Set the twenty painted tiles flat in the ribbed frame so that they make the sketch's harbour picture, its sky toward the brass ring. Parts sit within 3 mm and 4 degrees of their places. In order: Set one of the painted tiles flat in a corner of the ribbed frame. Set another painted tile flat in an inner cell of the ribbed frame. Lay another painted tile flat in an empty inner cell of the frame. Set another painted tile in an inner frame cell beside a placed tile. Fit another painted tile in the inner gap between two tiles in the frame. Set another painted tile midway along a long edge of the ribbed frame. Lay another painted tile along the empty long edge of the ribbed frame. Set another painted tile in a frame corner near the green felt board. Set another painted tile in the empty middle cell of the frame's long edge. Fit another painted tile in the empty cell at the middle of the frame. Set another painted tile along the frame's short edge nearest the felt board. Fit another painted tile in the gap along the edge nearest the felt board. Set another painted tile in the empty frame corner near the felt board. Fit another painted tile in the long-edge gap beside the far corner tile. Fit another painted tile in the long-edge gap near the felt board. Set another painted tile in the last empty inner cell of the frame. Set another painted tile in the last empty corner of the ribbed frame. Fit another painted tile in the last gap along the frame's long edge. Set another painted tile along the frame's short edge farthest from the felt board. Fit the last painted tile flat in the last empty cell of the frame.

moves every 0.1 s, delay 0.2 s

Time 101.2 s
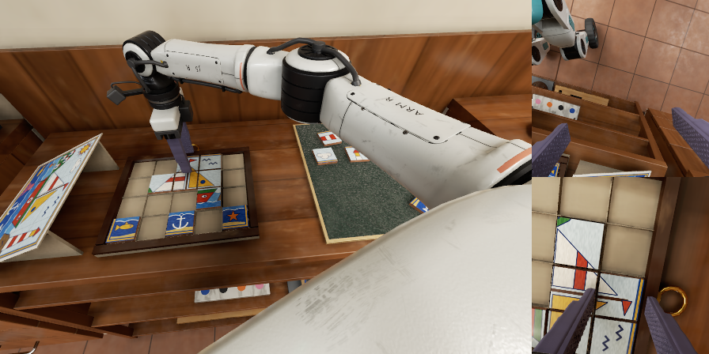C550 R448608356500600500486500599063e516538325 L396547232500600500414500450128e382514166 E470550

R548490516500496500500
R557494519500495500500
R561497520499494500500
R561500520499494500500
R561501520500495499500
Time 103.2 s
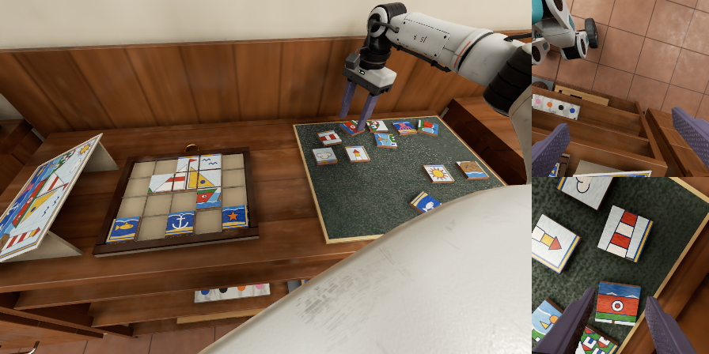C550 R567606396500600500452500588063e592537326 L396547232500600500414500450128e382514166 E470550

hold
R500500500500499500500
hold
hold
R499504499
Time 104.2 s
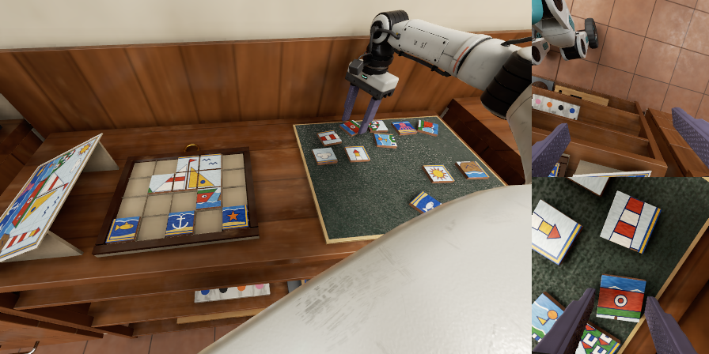C550 R568610397500600500452500587063e592538326 L396547232500600500414500450128e382514166 E470550

R500501500500500500460
R500500500500500500460
R500500500500500500460
R500499500500500500490
R500496500500500500490e501496499
R499493500500500500490e501493499
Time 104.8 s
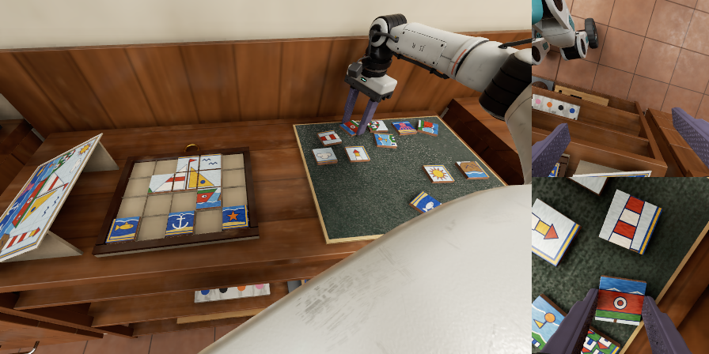C550 R568611397500600500452500587055e592539326 L396547232500600500414500450128e382514166 E470550

R497488498500499500500
R493484495500497500500
R481484489500494500500
R468488481500491500500
R456493473500488500500
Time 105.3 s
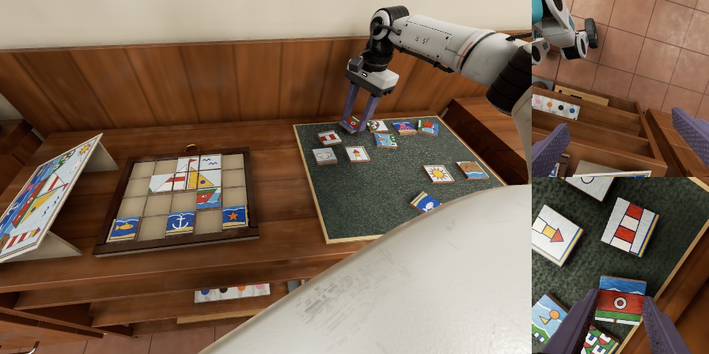C550 R567607396500600500450500586055e593536325 L396548232500600500414500450128e382514166 E470550

R448497469500485500500
R444500467499484500500
R443501466499483500500
R443500465499483501500
R444500466499484501500
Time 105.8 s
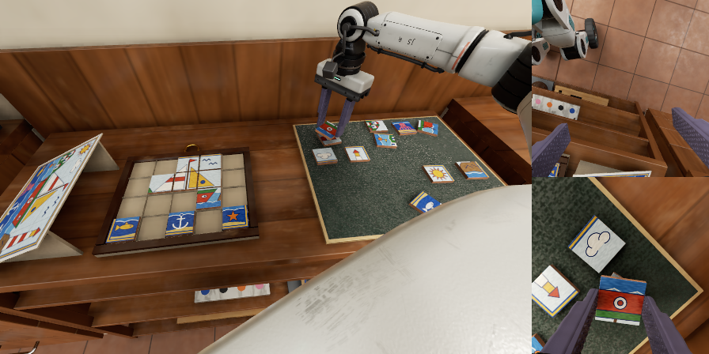C550 R543603382501600501431500572055e593535325 L396548232500600500414500450128e382514166 E470550

R444500466499484500500e473498512
R444500466499484500500e470496512
R443499466500484501500
R444500466500484501500
R444500467500483501500
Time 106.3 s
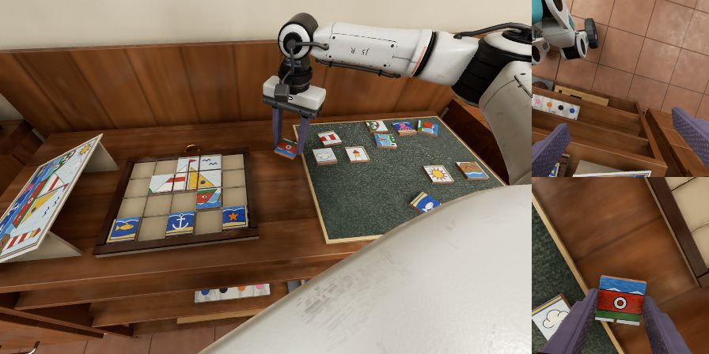C550 R512603363501600500412500547055e580535331 L396548232500600500414500450128e382514166 E470550

R444500467500483500500
R444500466500484500500
R444501466499484501500
R444503467499484501500
R446505468500484501500
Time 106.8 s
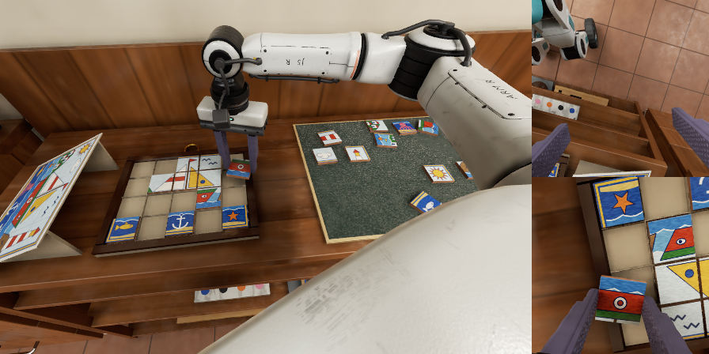C550 R481603344501600501402501518055e555536335 L396547232500600500414500450128e382514166 E470550

R453506472501486501500
R462505477500489501500
R476503486500493501500
R488502493
R496500498500499500500
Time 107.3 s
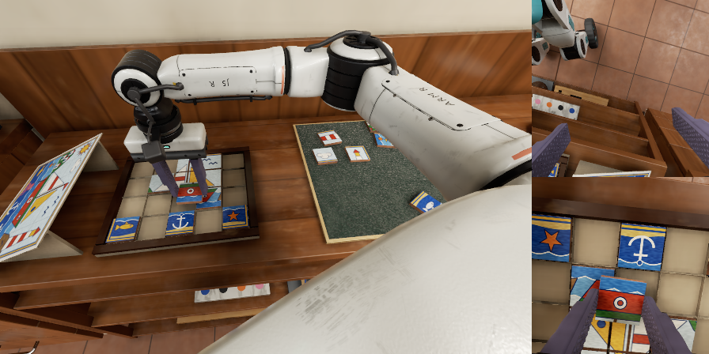C550 R454606328500600500400500490055e529537331 L396547232500600500414500450128e382514166 E470550

hold
hold
hold
R501503501
R501506502
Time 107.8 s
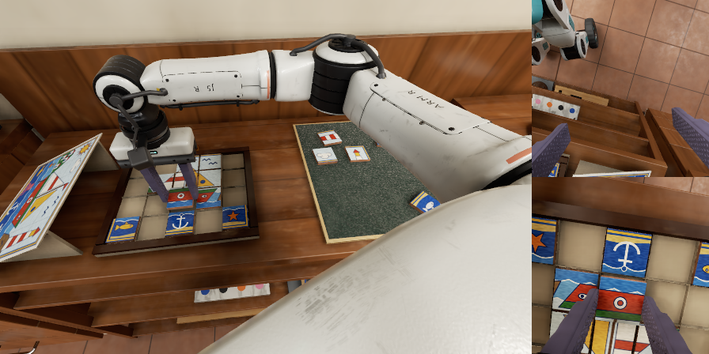C550 R451606326500600500401500487055e526538329 L396547232500600500414500450128e382514166 E470550

R500507501
R500506500
R500504500
R500502500500500500510
R500501500500500500508
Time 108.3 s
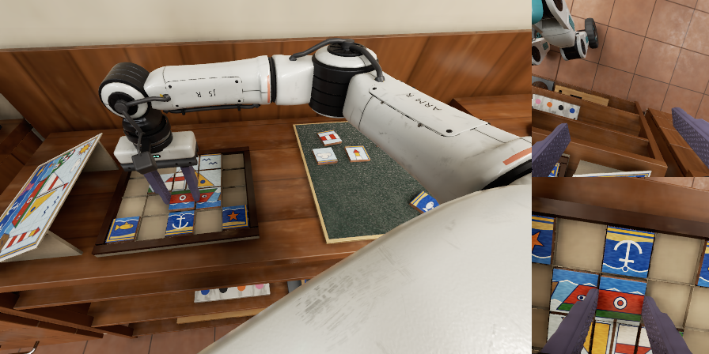C550 R451609326500600500401500487055e526539329 L396547232500600500414500450128e382514166 E470550

hold
hold
R500499500
R500497500
R502494501
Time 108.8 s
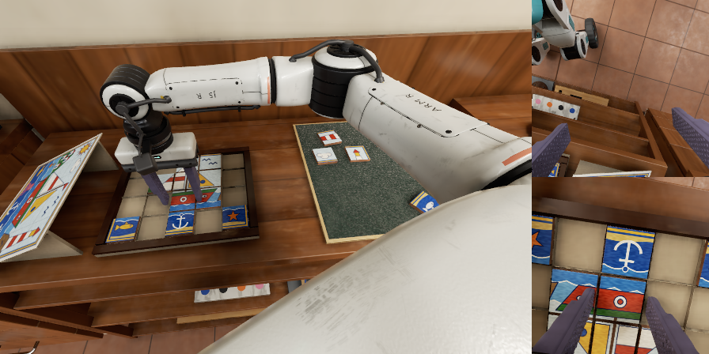C550 R451609326500600500401500487063e526539329 L396547232500600500414500450128e382514166 E470550

R509489505
R518486511
R532486520500499500500
R544489527500498500500
R551494530500498500500
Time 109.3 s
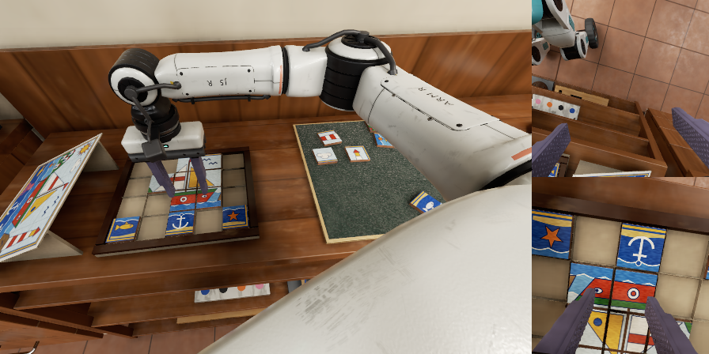C550 R457604330500600500401500487063e530537331 L396547232500600500414500450128e382514166 E470550

R554498532500498500500
R555500533500498500500
R556501533499498499500
R556500533500497499500e545497495
R555500533e544496492
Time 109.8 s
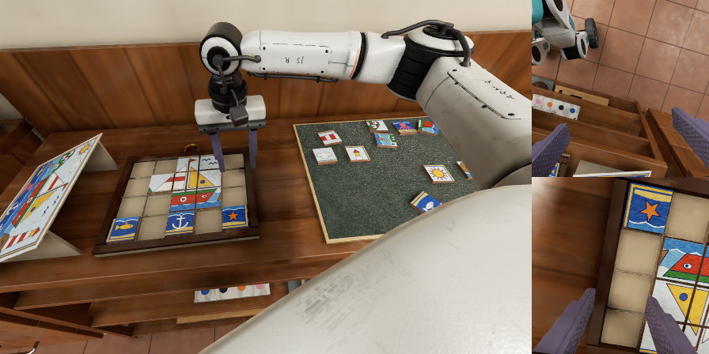C550 R485602347499600501401499483063e558536335 L396547232500600500414500450128e382514166 E470550

R555500533500498499500e538496491
R555501533500498499500
R555501533500498499500
R555502533500498499500
R555505533500498500500
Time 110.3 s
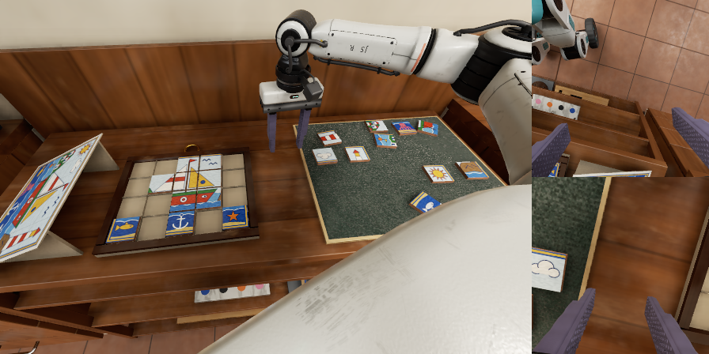C550 R516602365499600500402499479063e581535330 L396548232500600500414500450128e382514166 E470550

R553508532500498500500
R547509528501498499500
R537509523501498499500
R523506514
R511503507
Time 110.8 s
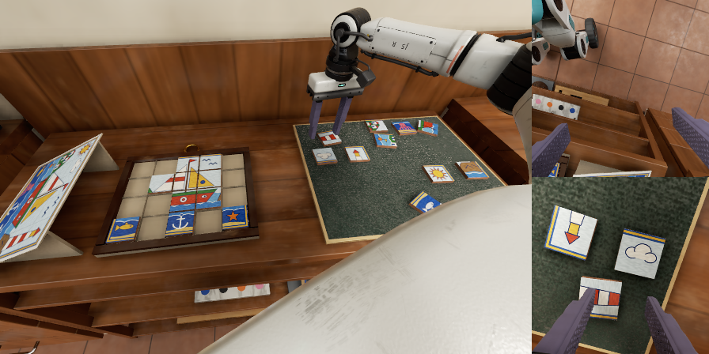C550 R541605381499600500403499475063e592536325 L396548232500600500414500450128e382514166 E470550

R504501503
hold
hold
R499504500
R499508501500499500500
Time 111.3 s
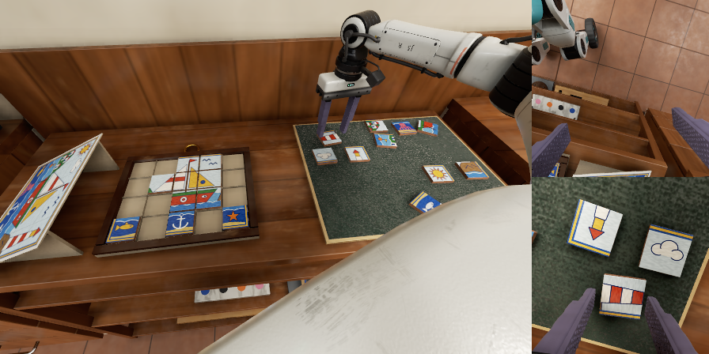C550 R548607385500600500403500474063e593537325 L396548232500600500414500450128e382514166 E470550

R499509501
R500509501
R500506500
R500502500500500500460
R500500500500500500460
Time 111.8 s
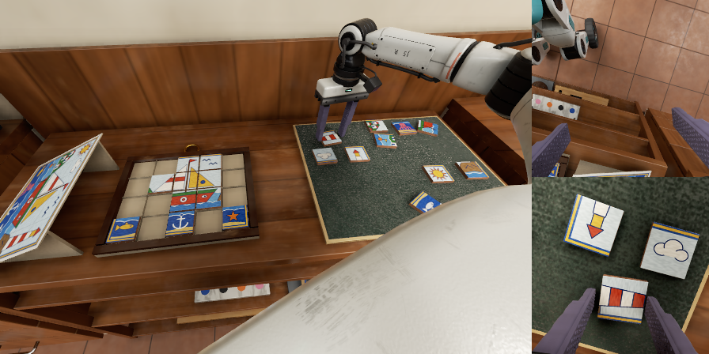C550 R548611385500600500404500474063e593538325 L396548232500600500414500450128e382514166 E470550

R500500500500500500460
R500500500500500500460
R500500500500500500490
R500497500500500500490
R499493500500500500490
R497487498500502500500
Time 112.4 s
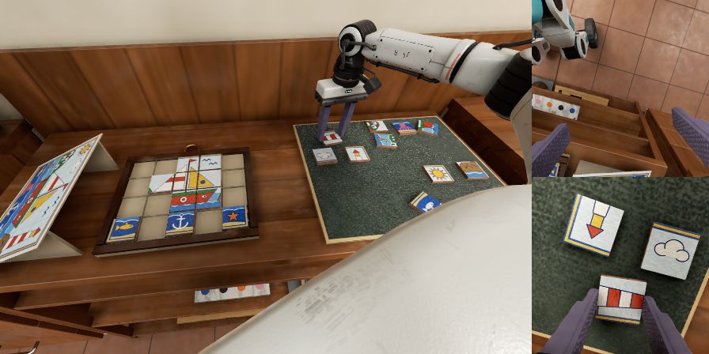C550 R548611385500600500404500474055e593538325 L396548232500600500414500450128e382514166 E470550

R493484496500505500500
R484485490500512500500
R472488484500519500500
R461493478500526500500e490495506
R455498474499531500500
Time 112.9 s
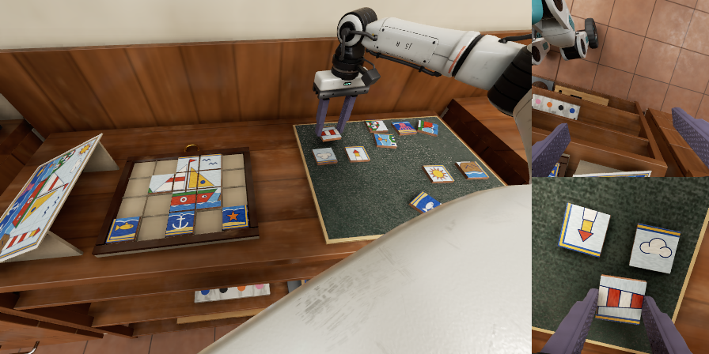C550 R545605383500600500401500483055e593536325 L396548232500600500414500450128e382514166 E470550

R453500472499534500500
R452500471500535500500
R452500472500535500500
R451500472500535501500
R451500472500535501500
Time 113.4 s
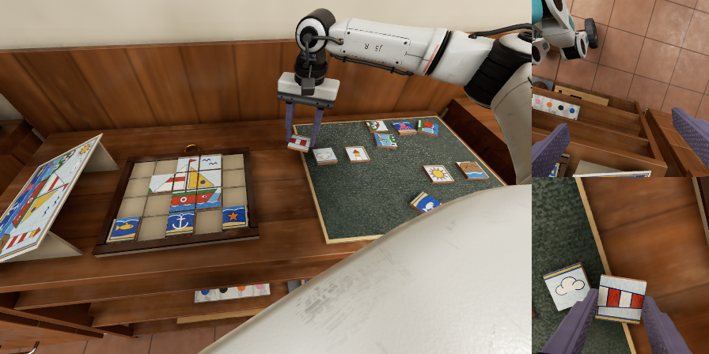C550 R521603369501600501408501539055e584536329 L396548232500600500414500450128e382514166 E470550

R451501472500535501500e466498509
R452503472500535501500
R454504473500534501500
R460505476499530500500
R467505481499524500500
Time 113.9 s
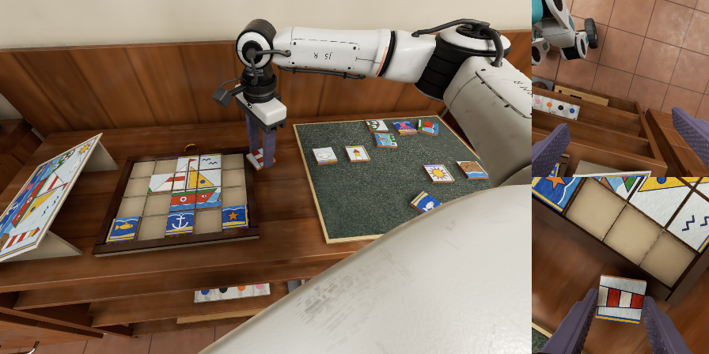C550 R497603355501600500445500584055e566535334 L396547232500600500414500450128e382514166 E470550

R479504488500515501500
R490502495501508501500
R497501498
hold
hold
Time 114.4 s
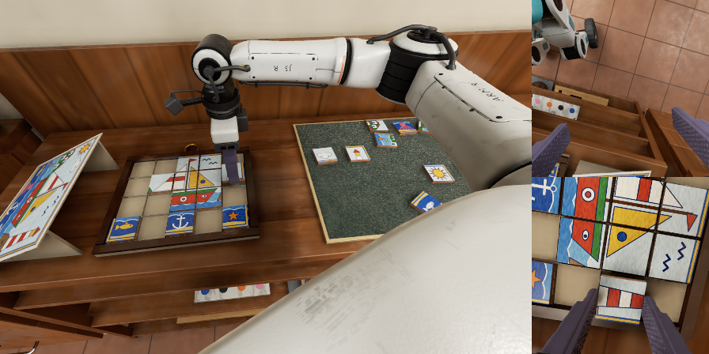C550 R479606345501600500487500599055e553537335 L396547232500600500414500450128e382514166 E470550

hold
R501503500
R501506500
R501508500
R501508500
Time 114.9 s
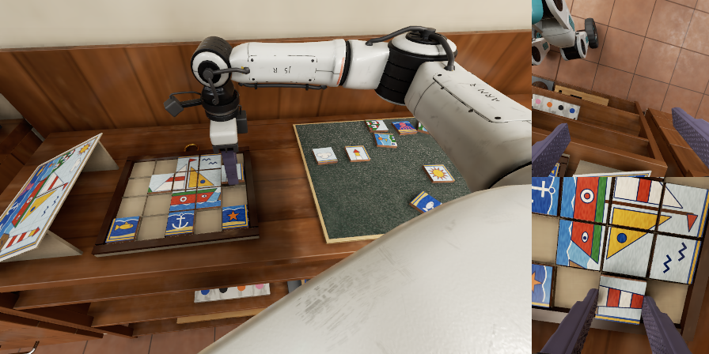C550 R479607345500600500487500599055e553537335 L396547232500600500414500450128e382514166 E470550

R500506500
R500502500500500500510
R500500500500500500508
hold
hold
hold
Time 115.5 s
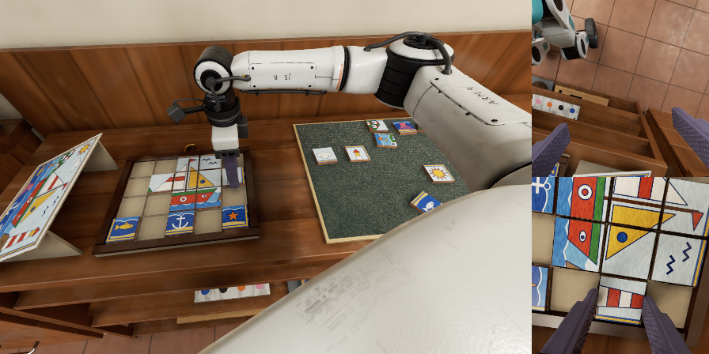C550 R479610345500600500487500599055e554539335 L396547232500600500414500450128e382514166 E470550

hold
hold
R501497500
R503493500
R510488501
R521485501
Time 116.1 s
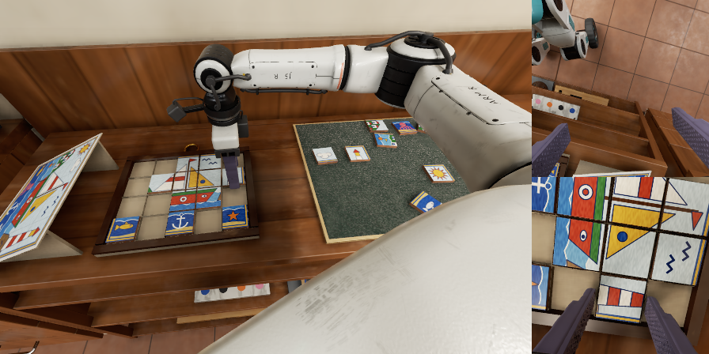C550 R480609345500600500487500599063e554539335 L396547232500600500414500450128e382514166 E470550

R537485502
R552488503500501500500
R561493503
R564498502499501500500
R565500502
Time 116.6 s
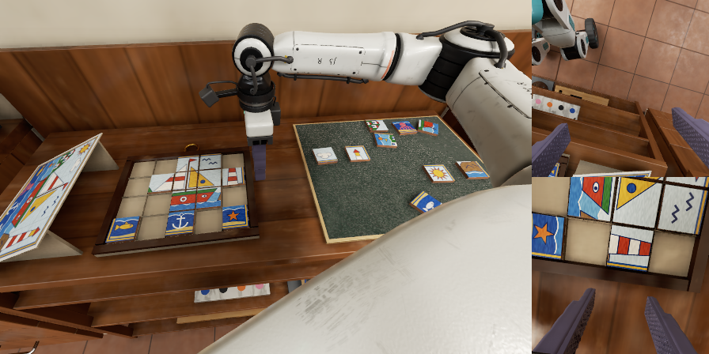C550 R495602346500600501488499599063e570536334 L396547232500600500414500450128e382514166 E470550

R566500503499501499500
R566500503500502499500
R565501503
R565501503
R566500503499501499500
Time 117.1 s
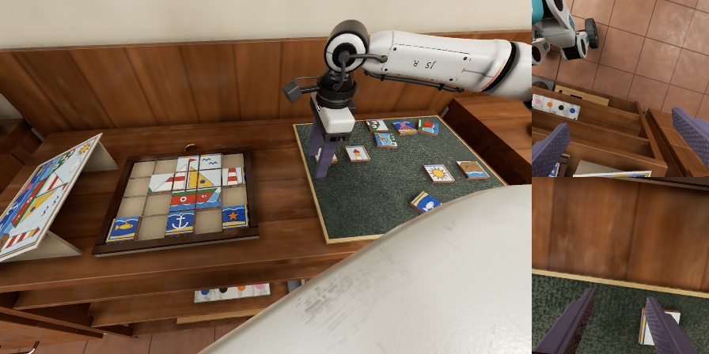C550 R534602347499600500490500600063e601535320 L396547232500600500414500450128e382514166 E470550

R566500503
R565500503500502499500
R565500503
R565500503
R565500503500501500500e515499468
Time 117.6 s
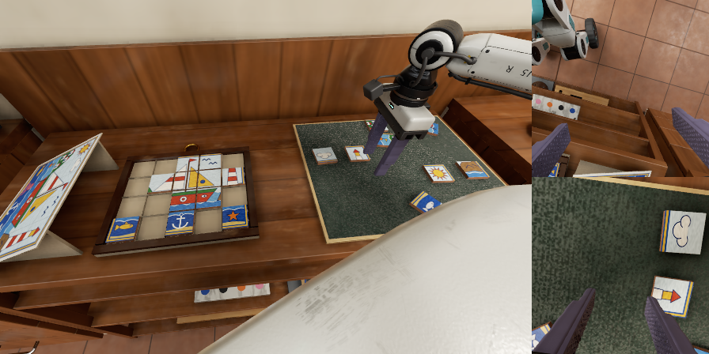C550 R570602349500600500492500600063e621534297 L396547232500600500414500450128e382514166 E470550

R566500503e511501473
R566501503500501499500e508501477
R565502503500501499500e505500484
R564505503500501499500e503499489
R563508503500501499500e502500494
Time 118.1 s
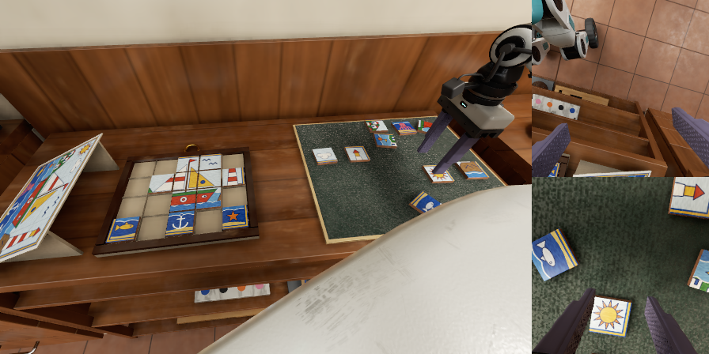C550 R603602351499600500494500600063e629533280 L396547232500600500414500450128e382514166 E470550

R555510502500501499500e501502498
R544509502
R528506502
R513503501
R504501501500501499500
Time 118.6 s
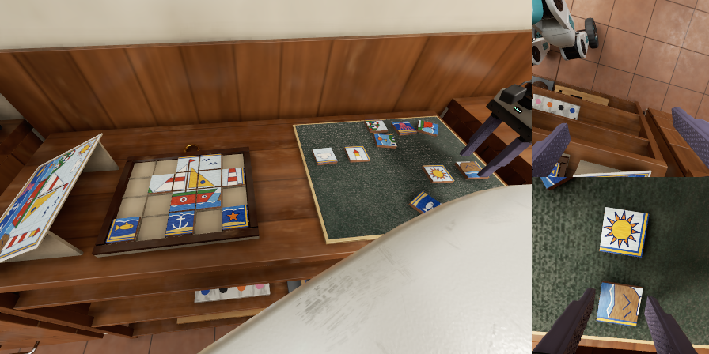C550 R634606352499600500496500600063e630534277 L396548232500600500414500450128e382514166 E470550

hold
hold
hold
R499504501501500500500
R499508501
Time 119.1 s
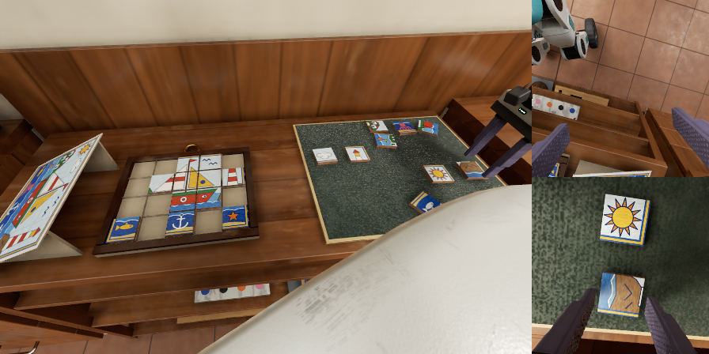C550 R637607352500600499496501600063e630533278 L396548232500600500414500450128e382514166 E470550

R499510500
R500509500
R500506500
R500503500500501500460
R500501500500500500460
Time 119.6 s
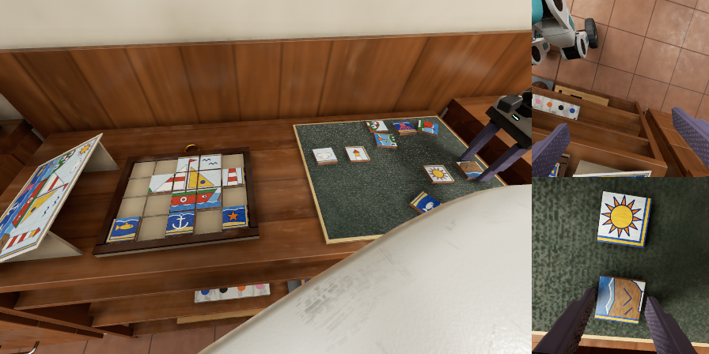C550 R637611352500600500496500600063e630533278 L396548232500600500414500450128e382514166 E470550

R500500500500500500460
hold
R500500500500500500490
R500500500500500500490
R500499500500500500490
R500497500
R499493500
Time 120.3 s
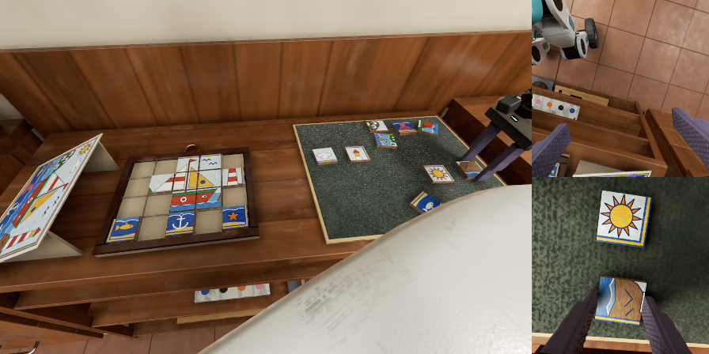C550 R637612352500600500497500600055e630533278 L396548232500600500414500450128e382514166 E470550

R497488500
R492484499
R479485497
R465488494500499500500
R451493493e502503495
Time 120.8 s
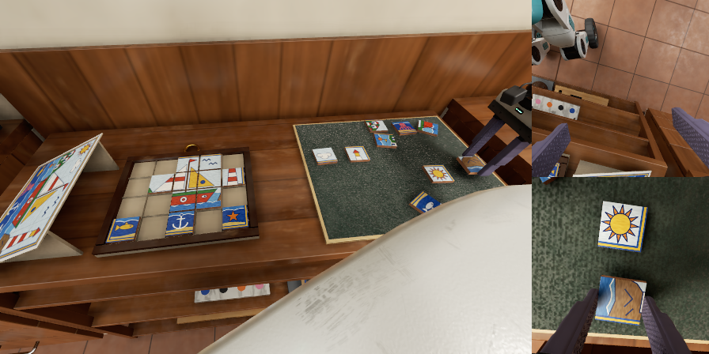C550 R634606352500600500497500600055e630533277 L396548232500600500414500450128e382514166 E470550

R442497492500499500500
R439500492
R438500491499499501500
R437500492
R437500491500498501500
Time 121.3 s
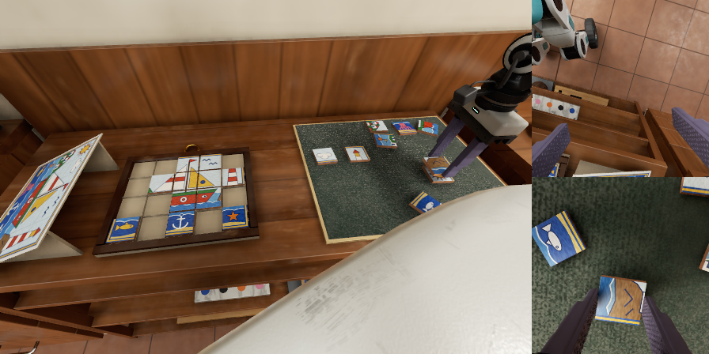C550 R609603348501600501495499600055e630533276 L396548232500600500414500450128e382514166 E470550

R437500491
R438500491500499501500
R438500492499499501500
R438500492
R438500491500499501500
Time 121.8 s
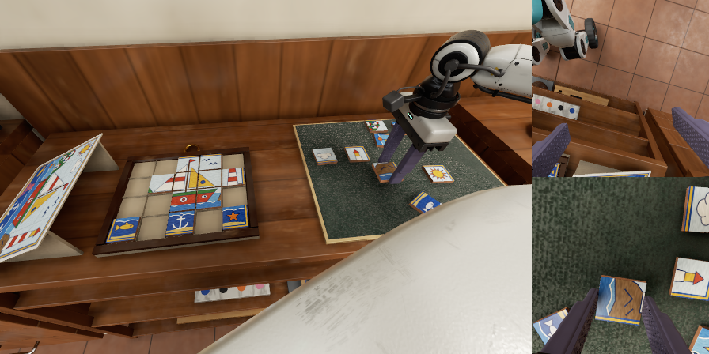C550 R575603343501600501493499600055e626533288 L396548232500600500414500450128e382514166 E470550

R438500491
R438500492500499501500e465502544
R438500492500498500500e459500543
R438499492e454500540
R439500491500499501500e451502535
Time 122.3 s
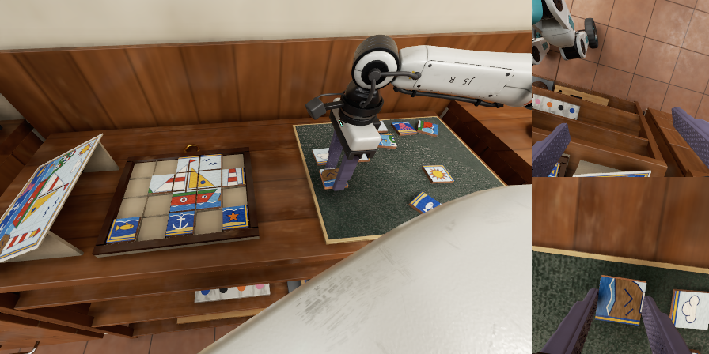C550 R537604338501600501491499600055e611536311 L396548232500600500414500450128e382514166 E470550

R438500491e446501531
R438501491500499501500
R438503491
R440505492500498501500
R448505493
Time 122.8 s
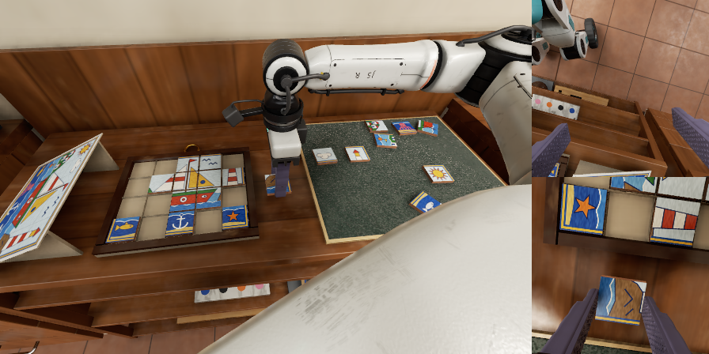C550 R504604333501600500489500599055e581536330 L396548232500600500414500450128e382514166 E470550

R458505494
R474504496
R487502499
hold
R499500500
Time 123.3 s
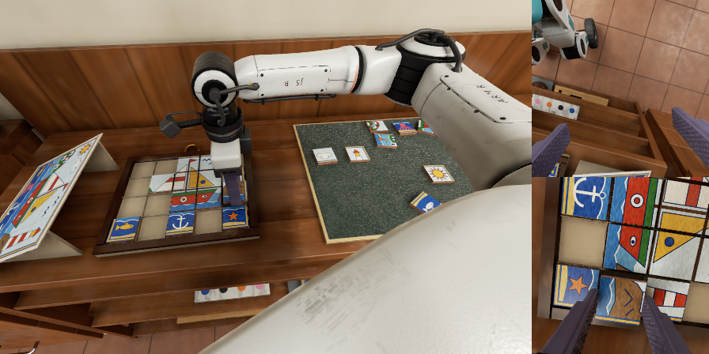C550 R482606330501600500487500599055e557538335 L396548232500600500414500450128e382514166 E470550

hold
hold
R501503500500499500500
R502505499
R502506499
R500506500
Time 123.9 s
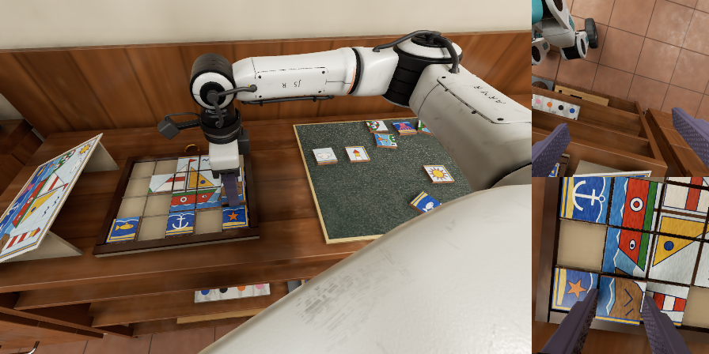C550 R481607330500600501487499599055e556538335 L396548232500600500414500450128e382514166 E470550

R500504500
R500502500500500500510
R500501500500500500508
hold
hold
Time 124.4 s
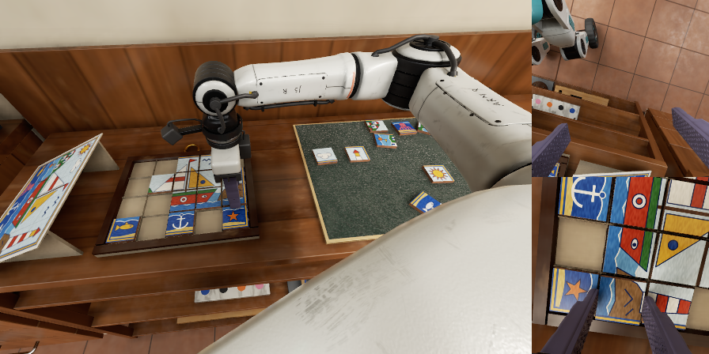C550 R481610330500600501487500599055e556540335 L396548232500600500414500450128e382514166 E470550

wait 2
R500499500
R500497501
R502493501
R509489504
R518486508
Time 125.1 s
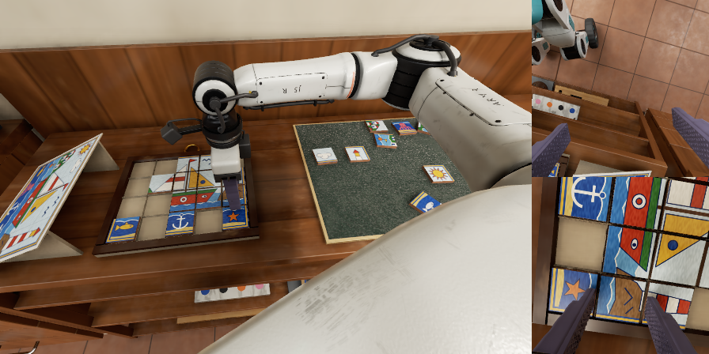C550 R481609330500600500486500599063e556539335 L396548232500600500414500450128e382514166 E470550

R531486514500501500500
R543489519
R551494523500501500500
R554498524e550494486
R555500524499501499500
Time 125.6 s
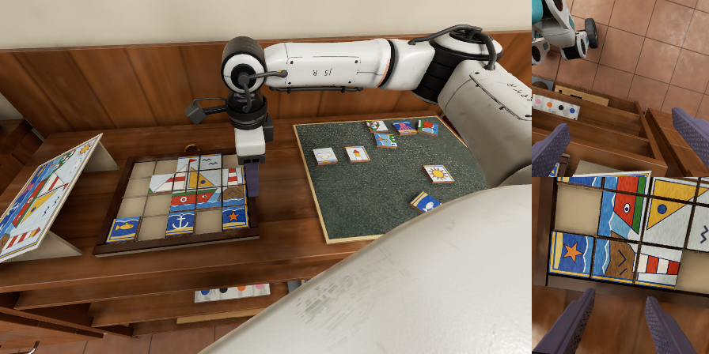C550 R494603336500600501487499599063e570536334 L396548232500600500414500450128e382514166 E470550

R554500524499502499500
R554501524
R554500525500501500500
R555500525
R555502524500501499500
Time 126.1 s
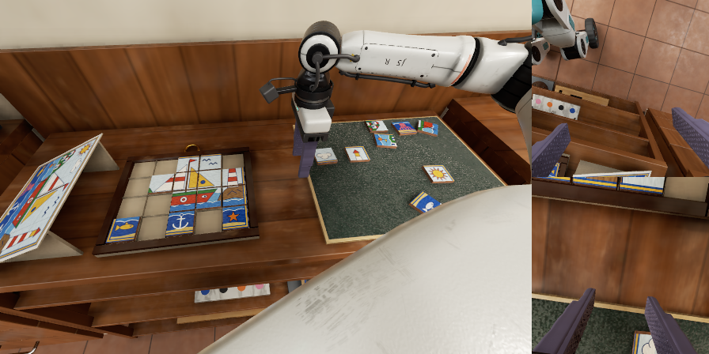C550 R524602349500600500489500599063e595535324 L396548232500600500414500450128e382514166 E470550

R554506524500502499500
R552509524
R546509521
R537508516501501499500
R523506510
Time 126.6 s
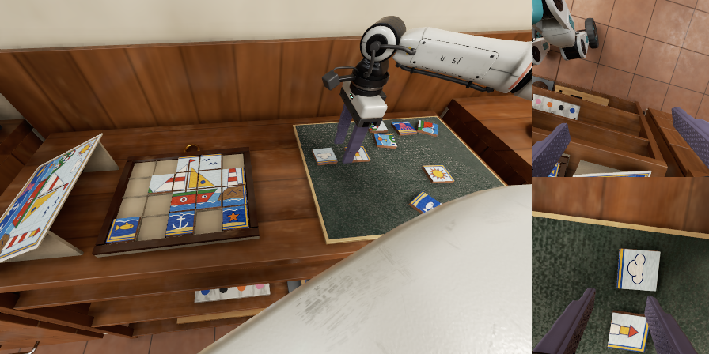C550 R554604362499600499492501600063e610535312 L396548232500600500414500450128e382514166 E470550

R511503505
R504501502
hold
hold
hold
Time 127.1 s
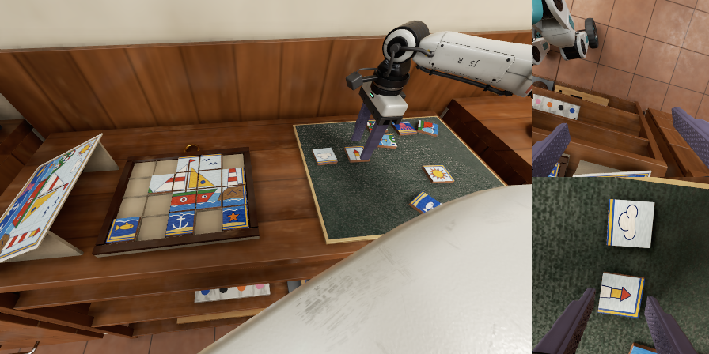C550 R565607367500600500492500600063e612536309 L396548232500600500414500450128e382514166 E470550

R499505500
R498509501
R499510501
R500509500
R500506500
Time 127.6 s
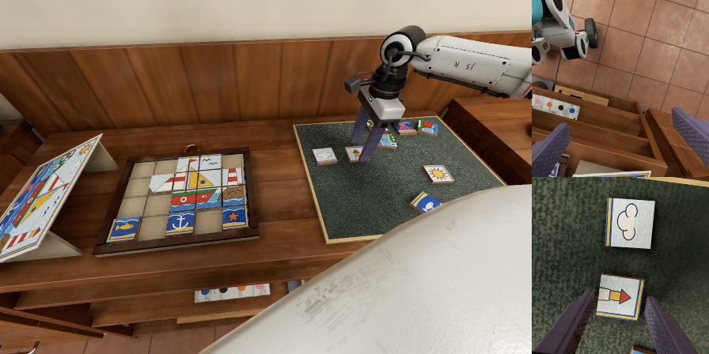C550 R565609368500600500493500600063e612536310 L396548232500600500414500450128e382514166 E470550

R500503500500500501460
R500501500500500500460
R500500500500500500460
R499499500500500500460
R500499500500500500490
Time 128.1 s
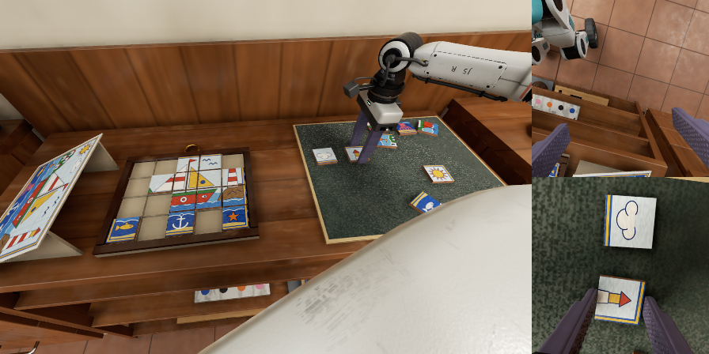C550 R565612368500600500493500600055e612536310 L396548232500600500414500450128e382514166 E470550

R500496500500500500490
R499493499500500500490
R497488499
R492484499
R479485499
